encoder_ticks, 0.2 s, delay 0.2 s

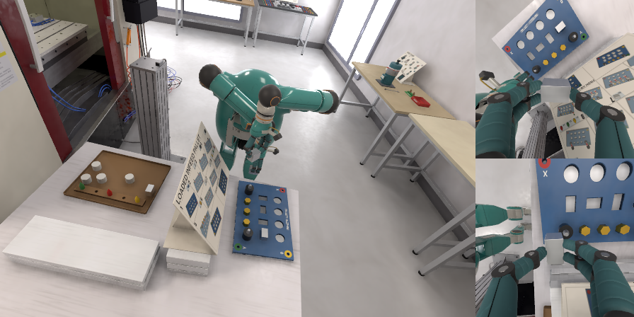R joints 131 22 -105 93 122 -61 76, 371 94 174, 0 0 -100, 99 13 0, 23, tips 0 -20 145, 12 19 146, -12 19 146. L joints 126 44 -83 70 -63 100 19, 508 71 377, 0 0 -100, 81 -58 0, 38, tips 0 29 145, 12 -26 146, -12 -26 146. Torso joints 471. Base. Camera 1229 50 969, -74 -4 -67, -19 97 15
3543,2294,852,3111,3438,1354,2917,23,0,-20,145,12,19,146,-12,19,146,3476,2544,1099,2842,1326,3187,2264,38,0,29,145,12,-26,146,-12,-26,146,471,0,0,2048

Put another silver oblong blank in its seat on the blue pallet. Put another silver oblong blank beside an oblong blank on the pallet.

3467,2112,838,2841,3438,1324,2856,8,0,-4,139,12,8,142,-12,5,141,3361,2612,1097,2947,1256,3102,2066,24,0,11,140,12,-13,142,-12,-12,142,471,0,0,2048
